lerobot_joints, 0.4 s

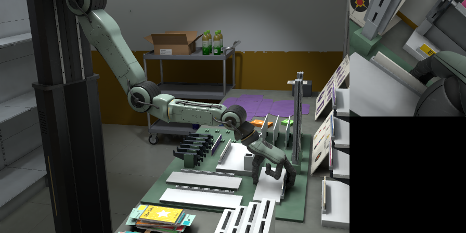R joints -18 26 63 6 -52 -10, 708 242 28, 0 0 -100, 90 43 0, 89, tips 19 3 149, 31 111 150, 9 112 150, -13 50 71. Torso joints 737. Base. Camera 1441 -954 705, -67 68 -30, 72 69 -5
{"j1.pos": -18.0, "j2.pos": 26.0, "j3.pos": 62.6, "j4.pos": 5.9, "j5.pos": -51.7, "j6.pos": -9.8, "grip.pos": 78, "thumb_x.pos": 19.2, "thumb_y.pos": 3.1, "thumb_z.pos": 148.8, "index_x.pos": 31.2, "index_y.pos": 111.0, "index_z.pos": 149.6, "middle_x.pos": 8.5, "middle_y.pos": 112.0, "middle_z.pos": 149.6, "ring_x.pos": -13.4, "ring_y.pos": 49.7, "ring_z.pos": 71.0, "t1.pos": 737.4, "forward.pos": 0.0, "left.pos": 0.0, "turn_left.pos": 0.0}

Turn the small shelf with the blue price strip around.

{"j1.pos": -18.1, "j2.pos": 25.5, "j3.pos": 73.8, "j4.pos": 5.2, "j5.pos": -62.6, "j6.pos": -8.5, "grip.pos": 65, "thumb_x.pos": 20.6, "thumb_y.pos": 19.6, "thumb_z.pos": 149.5, "index_x.pos": 30.6, "index_y.pos": 100.4, "index_z.pos": 150.0, "middle_x.pos": 8.3, "middle_y.pos": 105.4, "middle_z.pos": 149.6, "ring_x.pos": -13.4, "ring_y.pos": 50.7, "ring_z.pos": 68.0, "t1.pos": 737.5, "forward.pos": 0.0, "left.pos": 0.0, "turn_left.pos": 0.0}
